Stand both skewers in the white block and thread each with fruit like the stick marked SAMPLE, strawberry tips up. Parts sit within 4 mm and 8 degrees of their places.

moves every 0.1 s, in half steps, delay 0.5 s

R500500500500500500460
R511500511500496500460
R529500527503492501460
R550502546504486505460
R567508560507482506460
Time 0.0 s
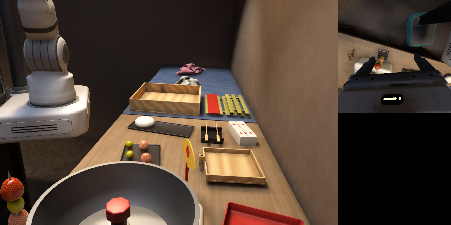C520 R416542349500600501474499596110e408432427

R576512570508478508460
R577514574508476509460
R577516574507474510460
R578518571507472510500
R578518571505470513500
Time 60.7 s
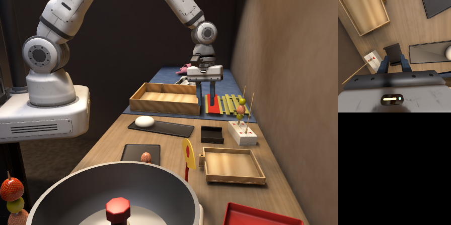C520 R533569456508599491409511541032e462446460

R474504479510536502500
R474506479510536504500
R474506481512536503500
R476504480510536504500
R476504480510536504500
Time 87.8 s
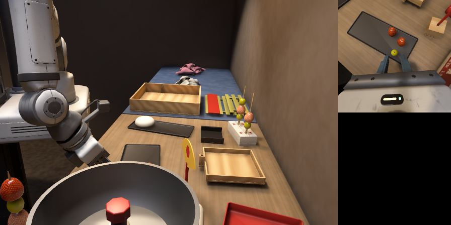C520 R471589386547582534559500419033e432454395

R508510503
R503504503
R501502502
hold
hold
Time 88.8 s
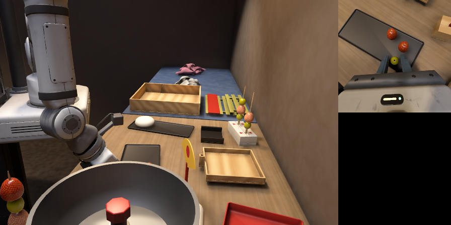C520 R476598390547582534559500419033e438460392

hold
R500498500500500500497
hold
hold
hold
R500478500
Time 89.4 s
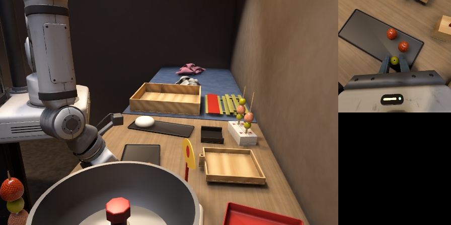C520 R476598390547582534559500419026e438460392

R506454504
R528438521496498500500
R552436536496494502500
R570440546497492503500
R576448550499492503500
R579452553499492503500
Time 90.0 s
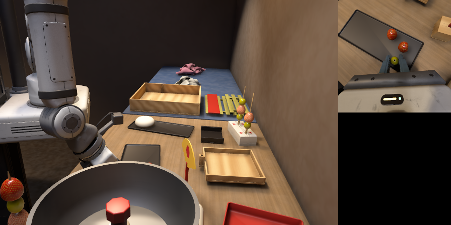C520 R477595390547582534558500419024e437456396

R580454555499492503500
R582454554
R582456554500496500500
R582458554500496500500
R583460556
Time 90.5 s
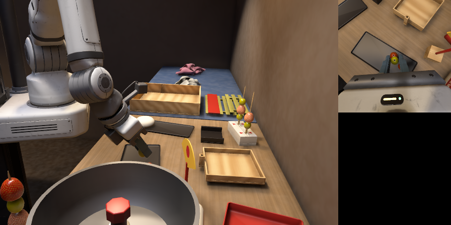C520 R493579401543584534563499422024e442446414

R583462556500498500500
R583462556
R583464558502500499500
R583464558503502497500
R585466557503504497500
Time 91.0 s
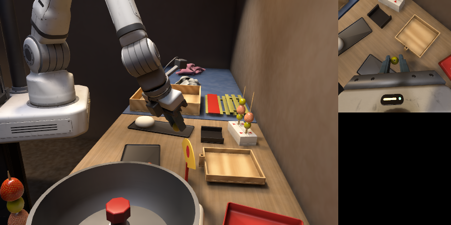C520 R515568416539585535567500425024e448442429

R585466557
R586468559503504497500
R586470559503504497500
R583474556503504497500
R575478553503504497500
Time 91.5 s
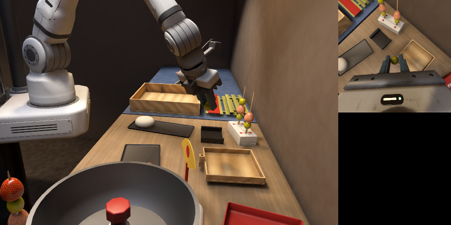C520 R538558431540585535566500425024e454443438

R557486541502502495500
R536494528
R519498514501498497500
R509498505
R503500501
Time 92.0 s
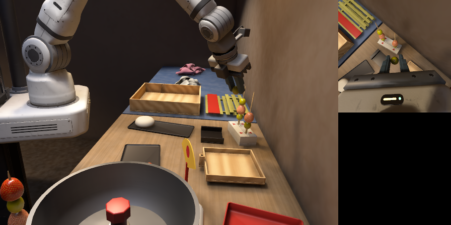C520 R561550447542583536564501423024e463448445

hold
hold
hold
hold
R516502513501500502500
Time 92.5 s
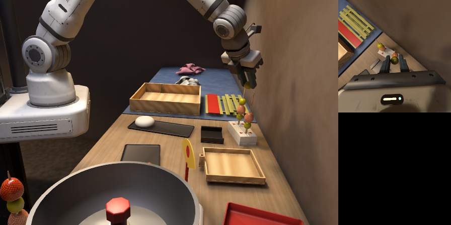C520 R568549452544582537564500423024e466450446

R534504524501500506500
R539512529501500506500
R530518524502500504500
R514522513501502502500
R504526505
R500538500500500500500
R500546500
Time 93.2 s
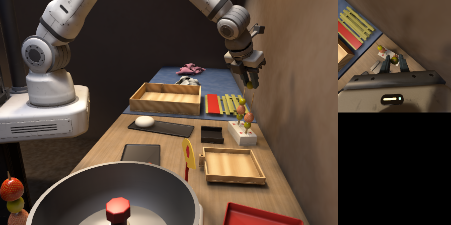C520 R573550456542583537564502423024e471453448

R500546500
R500540500
R496536500
R493536499
R493530499
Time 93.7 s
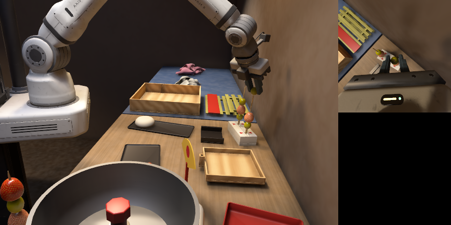C520 R576558458541584537564503423024e476458448

R496522500
R499512498
hold
hold
R498498501
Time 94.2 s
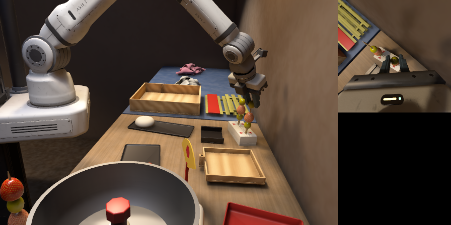C520 R575569458541584537564503423024e479462447

R498498501500500500511
hold
hold
hold
R499498498
R488486488
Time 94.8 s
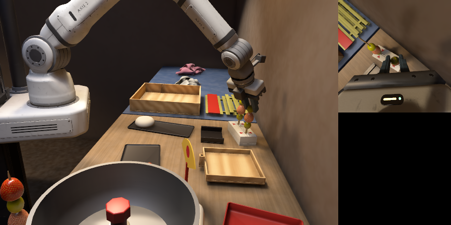C520 R575571458541584537564503423024e480463447

R472474475500500500505
R449470457498496501500
R433476444494492502500
R423490437493486503500
R418502435493482503500
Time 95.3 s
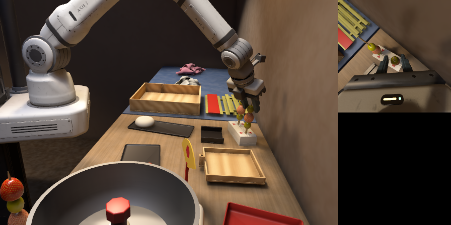C520 R574570457541584537564503423035e479462447

R415510434493480505500
R416514436495478504500
R417518438495478504500
R416520436495478504500
R416520436496480502500
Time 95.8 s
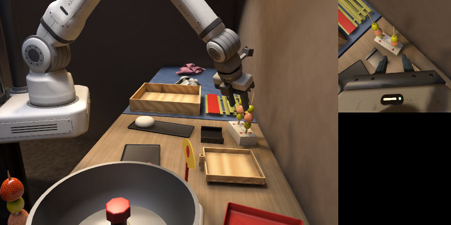C520 R556566442536586537571501429040e468453440

R417520438498480501500
R418522439501480502500
R418526439503480501500
R418528439503482501500
R417528442504482498500
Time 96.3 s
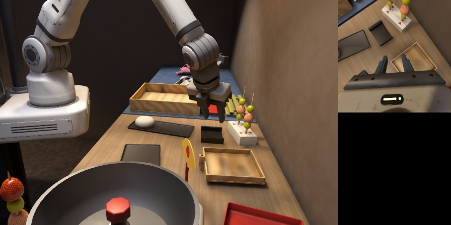C520 R533570425527588539583500444040e461450430

R419528443506482498500
R419532443506484498500
R424536450507484497500
R430538458507484497500
R450536476506488499500
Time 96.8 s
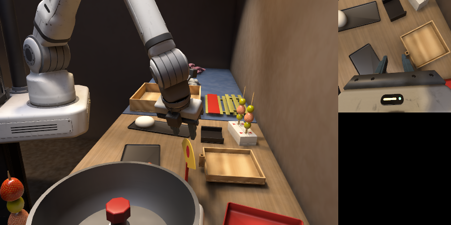C520 R511577409520587546592500460040e455452417

R473532492506492499500
R489518500
R497506499
hold
hold
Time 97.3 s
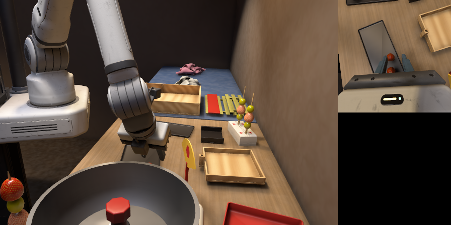C520 R492586397516583554596499473040e451458403

hold
R499512507
R498524516
R500530522
R502530521
R503526518
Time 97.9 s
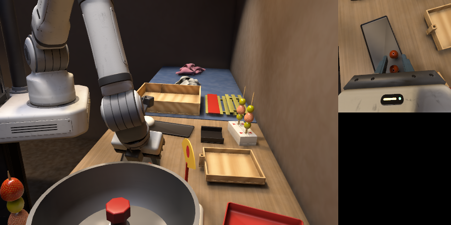C520 R490589397515582556597499475040e452460401

R503520512
R501512508
hold
hold
R500500500500498500497
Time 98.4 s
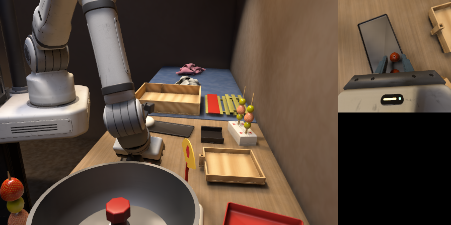C520 R490596401515582556597500475040e456464400

R500500500500498500496
hold
R500500500500502500497
hold
R500500500500500500497
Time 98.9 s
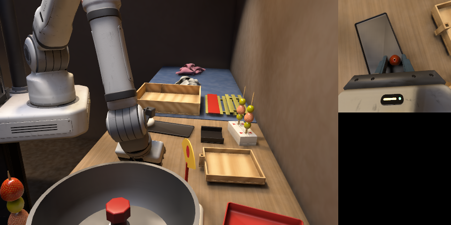C520 R491598403515582556597499475040e456465400

hold
hold
hold
hold
R501474502
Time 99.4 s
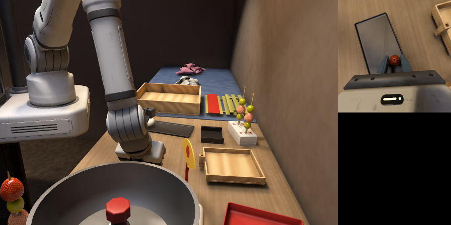C520 R491598403515582556597499475032e457465400

R507450506498500501500
R527436523496502500500
R549434542492504501500
R565438555493504503500
R572442561494504502500
R575448564496506502500
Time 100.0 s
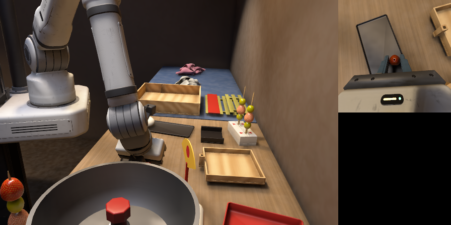C520 R491593403515582555597499475031e455461402

R577450563496508502500
R578454565496508500500
R578454565497510499500
R578456567499510498500
R578458567501512497500
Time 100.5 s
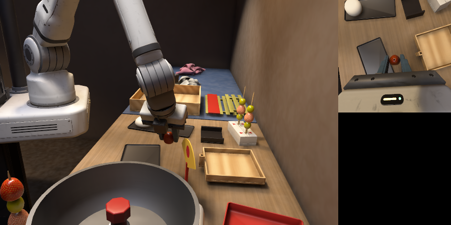C520 R508577417515586549596500471031e456450421

R579458568501512497500
R579458568503512497500
R579460568506512498500
R579462568506512498500
R578464571506514498500
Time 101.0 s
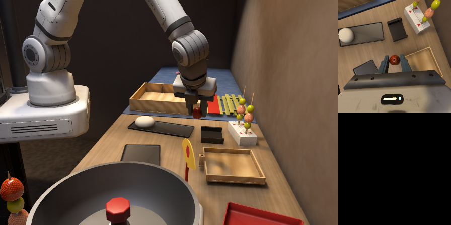C520 R530565435519587545593499462031e459447435

R577466574507514495500
R576470572507510495500
R570476568507508497500
R551486554
R531494537503502497500
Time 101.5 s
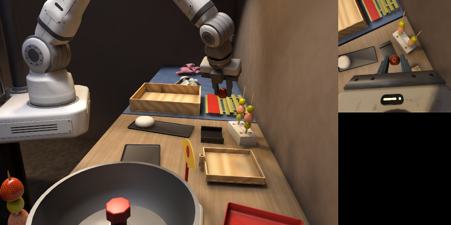C520 R551554454526585546588499452031e464448445

R516498517
R508498508
hold
hold
hold
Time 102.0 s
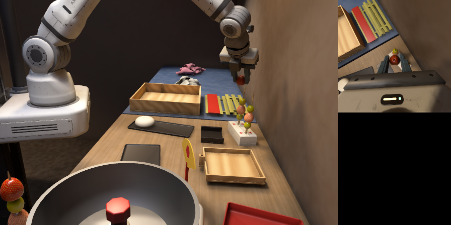C520 R567549470531582548584500446031e470452451

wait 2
R511500515501500502500
R523504529500500504500
R526510535501498506500
R520516531501498506500
R510518518
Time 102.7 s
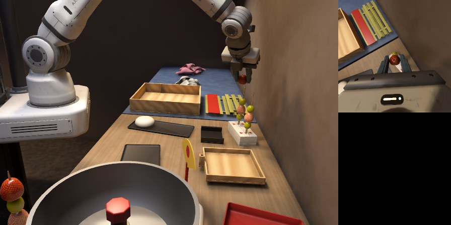C520 R568549471531582548584499446031e470453451

R502520506
R500532500
R499544498
R497546499
R497538499
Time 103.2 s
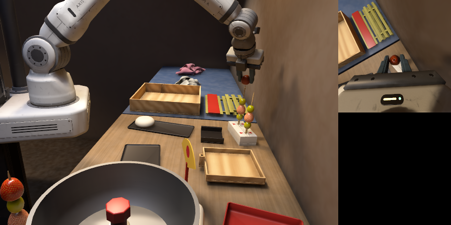C520 R573552478527583548585503447031e476458455

R498522501
R500510500
hold
hold
hold
